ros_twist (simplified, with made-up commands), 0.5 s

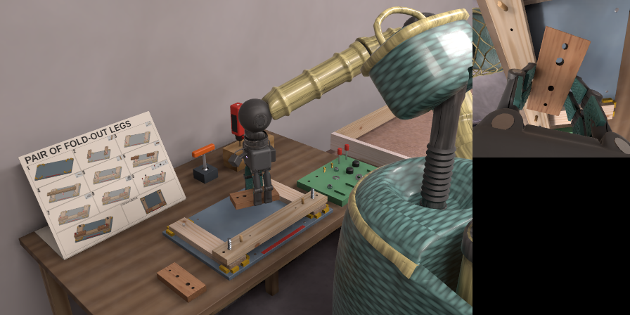R 611 -6 122, 1 -1 -100, 97 -23 1, 57. Camera -418 644 862, 77 -44 -46, -52 -85 -5

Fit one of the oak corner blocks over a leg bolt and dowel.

twist: {linear: {x: -0.139, y: 0.164, z: -0.006}, angular: {x: -0.01, y: 0.01, z: 0.78}}
gripper: {position: 0.040}
